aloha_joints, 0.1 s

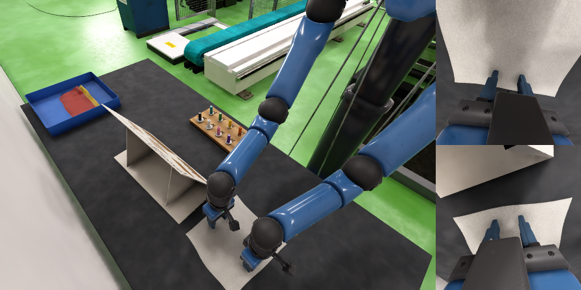R joints -15 39 49 0 -88 106, 634 -62 14, 1 0 -100, -100 0 -1, 43. L joints -11 37 53 0 -90 -79, 634 110 13, 0 1 -100, -100 0 0, 44. Torso joints 725. Base. Camera 870 178 786, -45 -49 -75, -76 65 3
[-0.190, 0.644, 0.933, -0.006, -1.577, -1.380, 0.46, -0.270, 0.685, 0.859, 0.000, -1.539, 1.842, 0.46, 0.725, 0.000, 0.000, 0.000]

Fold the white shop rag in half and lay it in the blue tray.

[-0.190, 0.646, 0.917, -0.005, -1.563, -1.381, 0.36, -0.269, 0.685, 0.847, 0.000, -1.530, 1.841, 0.35, 0.725, 0.000, 0.000, 0.000]
